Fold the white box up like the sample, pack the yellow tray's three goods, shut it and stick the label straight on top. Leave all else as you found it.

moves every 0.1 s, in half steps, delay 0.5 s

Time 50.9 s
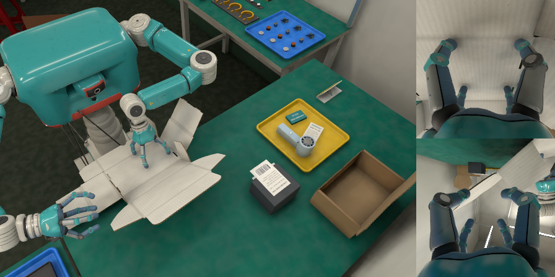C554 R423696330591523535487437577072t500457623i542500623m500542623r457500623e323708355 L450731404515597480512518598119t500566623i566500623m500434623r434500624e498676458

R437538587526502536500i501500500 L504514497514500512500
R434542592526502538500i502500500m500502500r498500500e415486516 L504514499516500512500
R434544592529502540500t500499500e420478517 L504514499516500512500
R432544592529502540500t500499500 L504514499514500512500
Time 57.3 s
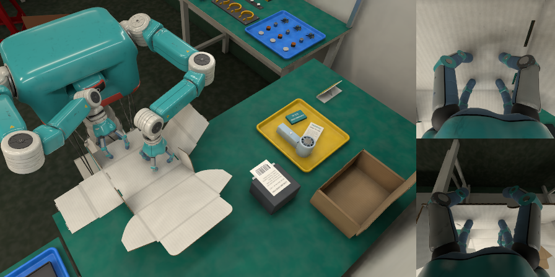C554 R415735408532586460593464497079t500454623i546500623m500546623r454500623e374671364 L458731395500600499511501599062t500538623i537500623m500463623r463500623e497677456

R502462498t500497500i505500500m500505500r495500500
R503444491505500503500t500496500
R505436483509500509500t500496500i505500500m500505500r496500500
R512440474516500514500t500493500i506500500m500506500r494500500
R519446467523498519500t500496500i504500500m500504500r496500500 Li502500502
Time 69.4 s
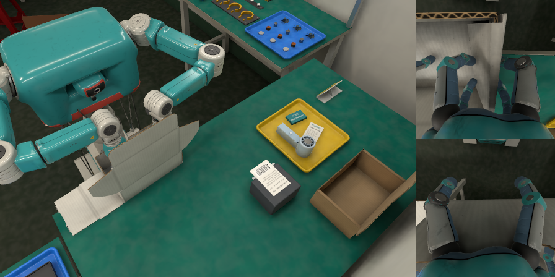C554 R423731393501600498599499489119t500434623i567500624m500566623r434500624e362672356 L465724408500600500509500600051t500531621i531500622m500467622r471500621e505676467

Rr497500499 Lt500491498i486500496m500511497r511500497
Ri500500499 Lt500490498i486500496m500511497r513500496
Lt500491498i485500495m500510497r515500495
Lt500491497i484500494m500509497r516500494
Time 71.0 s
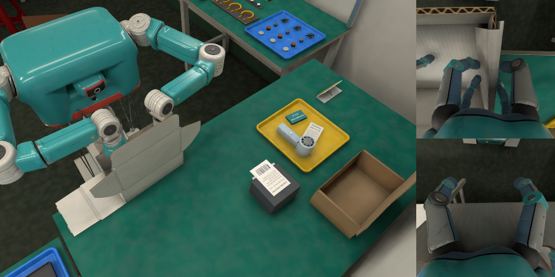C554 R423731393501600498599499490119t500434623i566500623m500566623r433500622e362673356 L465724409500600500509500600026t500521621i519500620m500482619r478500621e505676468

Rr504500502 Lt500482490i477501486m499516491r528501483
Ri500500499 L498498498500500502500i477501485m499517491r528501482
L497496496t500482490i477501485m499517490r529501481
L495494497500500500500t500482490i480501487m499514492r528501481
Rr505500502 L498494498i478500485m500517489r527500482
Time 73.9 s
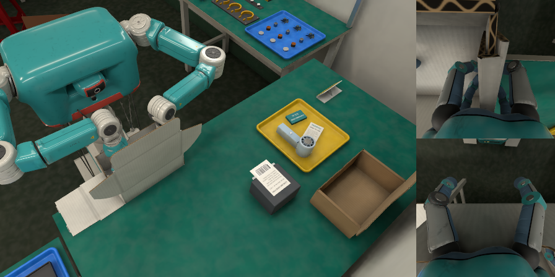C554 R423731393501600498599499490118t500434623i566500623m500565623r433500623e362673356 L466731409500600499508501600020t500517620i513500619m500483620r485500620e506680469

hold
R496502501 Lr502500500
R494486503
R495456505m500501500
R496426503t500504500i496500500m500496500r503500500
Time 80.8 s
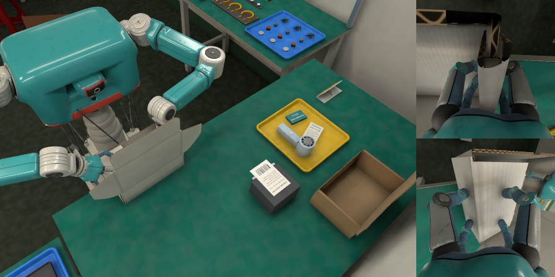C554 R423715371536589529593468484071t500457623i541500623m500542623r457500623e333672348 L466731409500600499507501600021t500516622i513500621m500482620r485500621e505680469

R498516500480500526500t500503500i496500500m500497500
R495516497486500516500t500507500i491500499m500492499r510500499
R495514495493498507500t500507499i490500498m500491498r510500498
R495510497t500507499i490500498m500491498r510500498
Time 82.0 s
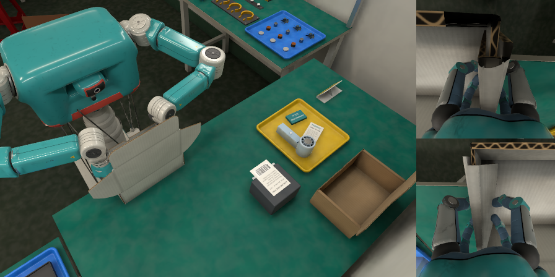C554 R421724370500600501600500490034t500475621i522500621m500522620r475500621e351666352 L466731409500600499507501600021t500516622i513500621m500482620r485500621e505681469

Rt500513495i482500491m500483492r520500491
R500502498t500513494i481500490m499482491r521500490
R498502498t500514494i480500490m499481491r522500490
Rt500514493i479500489m499480490r523500489
R497500496t500515493i478500488m499479489r524500488
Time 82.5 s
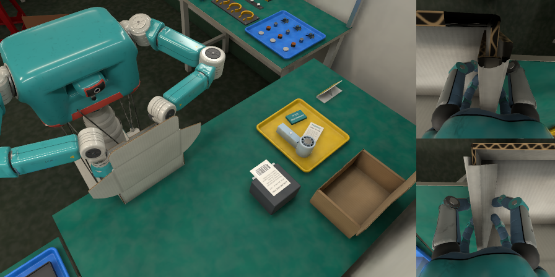C554 R421724370501600501600499490033t500476621i522500621m500522621r476500621e351666352 L466731409500600499507501600021t500516622i513500621m500482620r485500621e505681469

R497500496t500515493i478500488m499480489r524500487
R498500498m499482490r524500487
Rt500512494i484500491m499485492r522500487
Ri489500494m499491495
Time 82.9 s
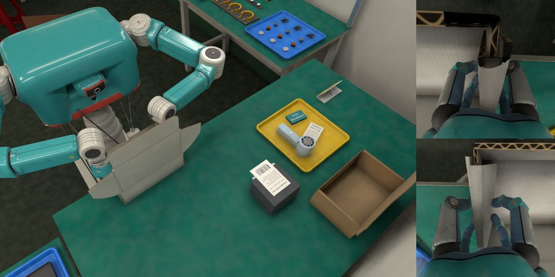C554 R421724370501600501600499490030t500477621i520500620m500520620r477500621e351666352 L466731409500600499507501600021t500516622i513500621m500482620r485500621e505681469

Rt500509495i488499493m499490494r521499487
Rt500510494i487499492m499489493r522499486
Rt500511494i486499492m498488493r523499485
Rt500512493i485499491m498487492r524499484
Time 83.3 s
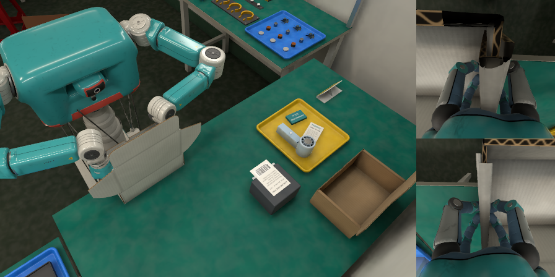C554 R420724369500600500599500490013t500484618i511500616m500511616r484500619e350666351 L466731409500600499507501600021t500516622i513500621m500482620r485500621e505681469

Ri485499490m498486492r524499483
Rt500509495i488499493m498489494r520499487
R502502502t500503498i495499498m497497499r513499493
R502508502t499500500i501499501m497503502r508499496
R503516504t500498501i505498502m497506503r505498498
R503528504t500497501i507498503m497509503r502498499
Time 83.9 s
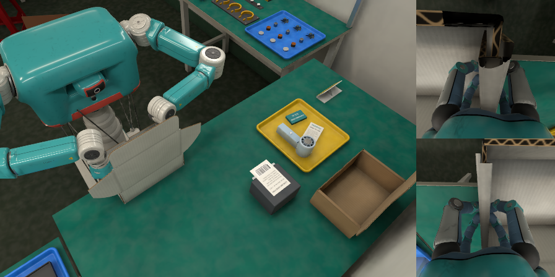C554 R420724369500600500599500490012t500485618i511500617m500510617r484500619e350666352 L466731409500600499507501600021t500516622i513500621m500482620r485500621e505681469

R503534504t500496502i508498503m497508503r499499501
R505532503i501500501m500501501
R504528501500500500500t500501502i497500500m500497500r501500502
R502522502t500501501r501500501
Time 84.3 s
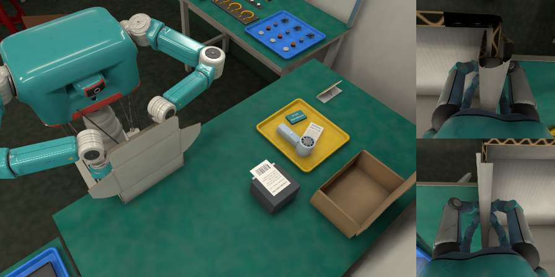C554 R420725369500600500599500490016t500484619i512500618m500513618r484500618e350667351 L466731409500600499507501600021t500516622i513500621m500482620r485500621e505681469

R500524502i499500500m500499500
R500526502r501500500 L498522502
hold
hold
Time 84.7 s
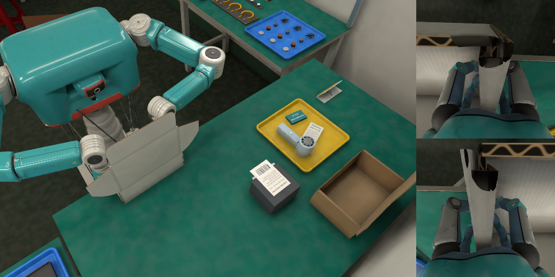C554 R420731369500600500599500490024t500480621i517500620m500518620r482500620e351670351 L466731409500600499507501600021t500516622i513500621m500482620r485500621e505681469

Rm500501500r501500500
Rt500499500i501500500
hold
Ri501500501m500501501
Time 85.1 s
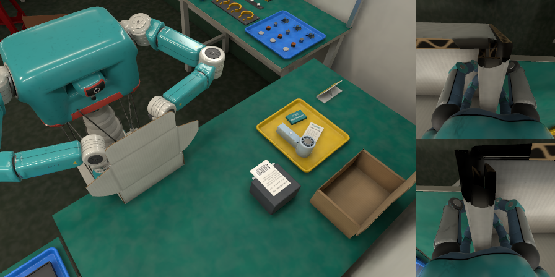C554 R420731369501600500599499490022t500481621i515500620m500516620r482500621e351670351 L466731409500600499507501600021t500516622i513500621m500482620r485500621e505681469

Rt500502500i498500500m500498500r503500500 Lt500497498i497500498m500503499r505500498
Rt500507497i491500496m500491496r510500496 L498520502t500492496i490500495m500510496r512500494
R500520500t500512494i484500491m500484491r517500491e500504500 L498518502t500487493i483500490m500517492r519500489
R500516502r517500491e500502500 L498514500
R500512502t500512495i488500494m500489495r518500491e500502500 L498508500m500511494
R500506502 L498502500500500500500i484500490
R500500502502500500500 L498496502
R501492504t500511494i488500493m500489494r518500490 L498488502
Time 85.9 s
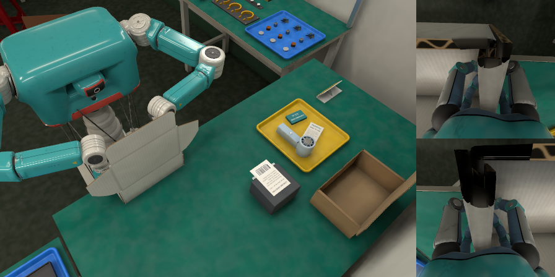C554 R420731369501600500599499490017t500482621i512500619m500512619r483500620e351670351 L466731409500600499507501600015t500514621i512500620m500487619r486500621e505681469

R501484506m500489493 L499480504t500491495i487500492m500508495r514500492
R503474516500502500500i488500492 L502474512498502500500t500493496i490500494m500505497r511500494
R504472528500504500500 L507472521498504500500
R507476541500504500500 L513476532498506500500t500492496i489500494m500506497r512500494
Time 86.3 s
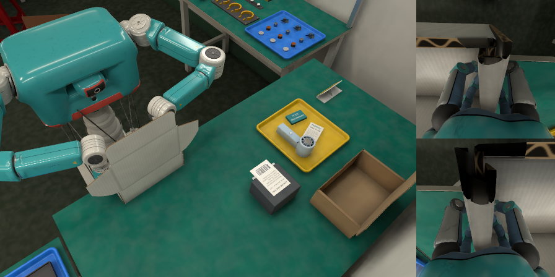C554 R420731369500600500599500490012t500484621i509500618m500510618r484500621e351669351 L466731409500600499507501600013t500514621i511500620m500488619r487500621e506680469

R508482549500504500500 L514482538498506500500t500490494i487500492m500508495r515500491
R507490545502504500500 L514488536500504502500t500493496i490500494m500505497r511500494
R506496536502504500500 L510494527500504502500
L504498514t500491495i488500493m500507496r514500492
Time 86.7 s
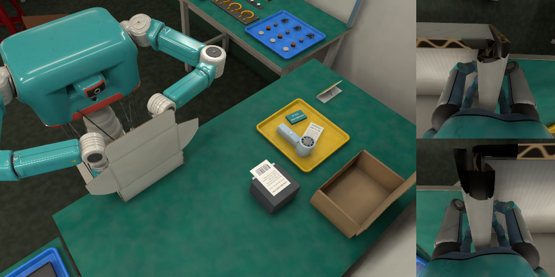C554 R420727371500600500599500489012t500484621i509500619m500510618r484500621e352667352 L467727411500600499508501600014t500514621i511500620m500487619r486500621e507678471

R499498506 Lt500493496i490500494m500505497r511500494
L498498500498500500500
hold
hold
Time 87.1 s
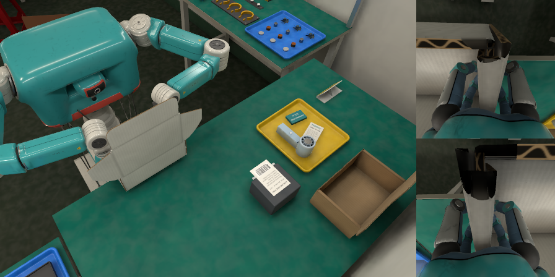C554 R422725380501600500599499485012t500484621i510500619m500510618r484500621e355666353 L470724418500600500512500599014t500514621i512500620m500487619r486500621e510676478

hold
R500494502 L498492500
R500482502e500504502 L498480500e498492502
R500464502e499500504 L498462500e495482505
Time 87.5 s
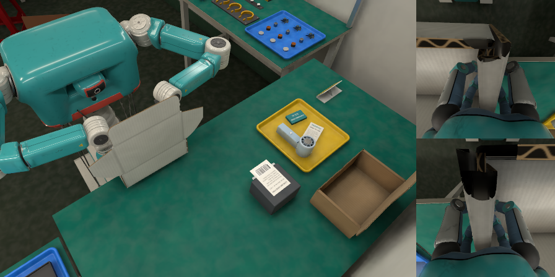C554 R422725381501600500599499485012t500484621i509500619m500510618r484500621e356665353 L471724419500600499513501599014t500514621i512500620m500487619r486500621e510677478

R498450502e497488507 L498448500t500491495i488500493m500507496r514500492e493472505
R498442502e499480508 L498442502498500500500t500489494i486500491m500510495r516500491e492466503
R500448502e499478508 L498448500t500488493i484500490m500512493r518500489e494466503
R500454502e499478508 L498454500t500490494i487500492m500508495r515500491e494468503
R500456502e499478506 L498456500t500492496i489500494m500506497r512500493e494468503
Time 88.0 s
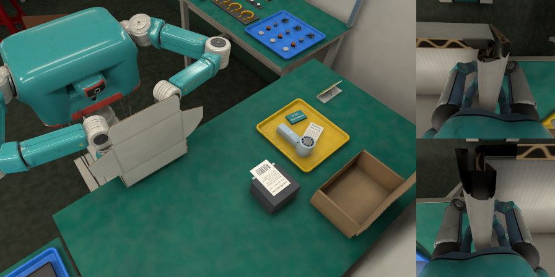C554 R422722381501600500599499485012t500484621i509500619m500510618r484500621e355665354 L471721419500600499512501599014t500515621i512500620m500487619r486500621e510674479

R500460502e499480506 L498460500i488500493m500507496r514500492e494472503
R500464502e499482506 L498462500t500490495i486500492m500509495r516500491e494474503
R500468502e499486508 L498466500t500488493i484500490m500511493r518500489e494476503
R498480502e499498508 L496478501e494488503
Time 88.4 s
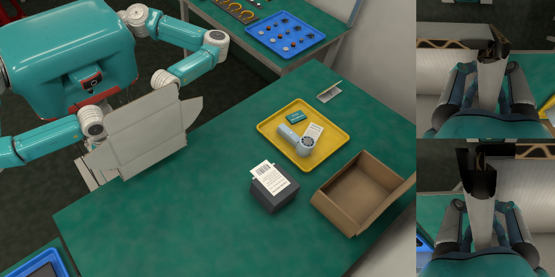C554 R422711381501600500599499485012t500484621i509500619m500510618r484500621e355660355 L471710419500600499512501599013t500514621i511500620m500488619r487500621e508667479

Re499508504 L498492500
hold
hold
Rm500488492r517501491
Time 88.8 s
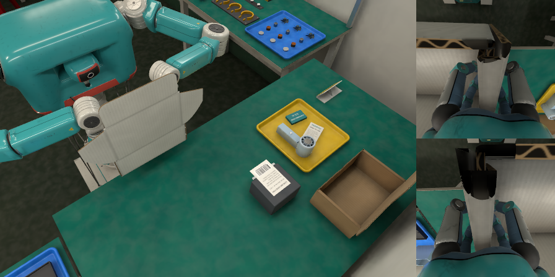C554 R422702381501600500599499485012t500484621i509500619m500510618r484500621e355656357 L471702419500600499512501599013t500514621i511500620m500488619r487500621e507660479

hold
B501500503
B504500514
B507500530
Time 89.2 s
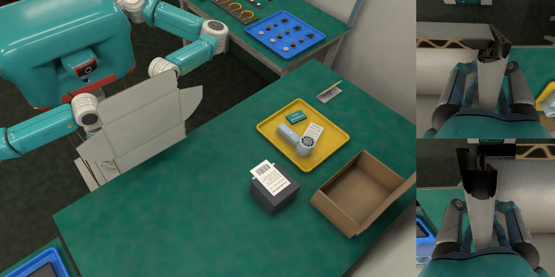C554 R422702381501600500599499485012t500484621i509500619m500510618r484500621e355657357 L471701419500600499512501599013t500514621i511500620m500488619r487500621e507660480

R503498504 L501498504 B510501545
B514503555
B517505562
Lt500491495i487500492m500508495r515500491 B518507564
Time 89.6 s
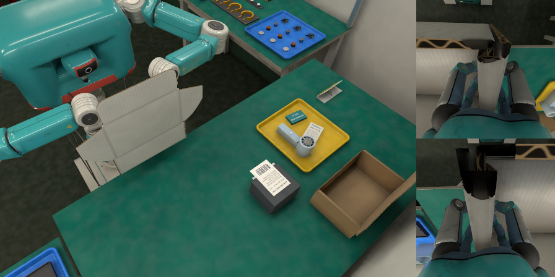C554 R423701381501600500599499485012t500484621i509500619m500510618r484500621e357657356 L471701419500600499512501599013t500514621i511500620m500488619r487500621e507660481

Lt500493496i490500494m500505497r511500493 B518509560
Lt500492495i488500493m500507496r514500492 B518512548
R500498500 Lt500490494i486500491m500509494r516500490 B517515539
Lt500488493i484500489m500511493r518500489 B515517531
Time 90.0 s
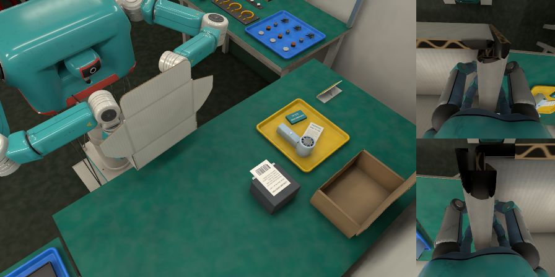C554 R440701385501600500600499500012t500484621i509500619m500510618r484500621e381657350 L481701430500600499497501600013t500514621i511500620m500488619r487500621e507660499

B512519520
B509521507
L496494499 B506522497
R496496501 B507522489
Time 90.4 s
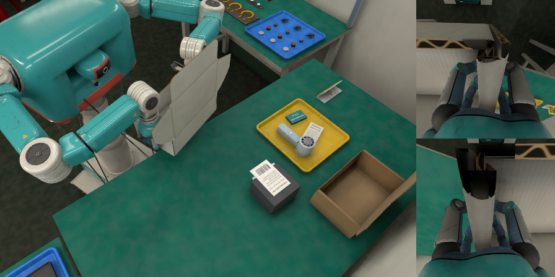C554 R463701395501600500597499523012t500484621i509500619m500510618r484500621e413657348 L493701449501600499474501597013t500514621i511500620m500488619r486500621e503660521

L498496498 B511521480
B516521462
R500498500 Lt500490495i486500491m500509495r516500491 B521520439
R498498498 L497496496t500489493i484500489m500511493r518500489 B525519419
